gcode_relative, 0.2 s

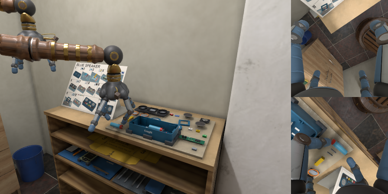R 573 -171 52, 0 0 -100, 20 98 0, 68, tips 0 -44 176, 146 0 157, 0 44 176, -146 0 157. L 609 297 262, 0 0 -100, 0 -100 0, 195, tips 0 110 179, 110 0 179, 0 -110 179, -110 0 179. Camera -52 -509 373, 91 29 -29, 30 -95 1

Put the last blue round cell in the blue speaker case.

T1 G91 G1 X0.9 Y0.6 Z-10.0 A0.0 B0.0 C0.0 S68.5
T2 G91 G1 X-0.2 Y0.2 Z0.1
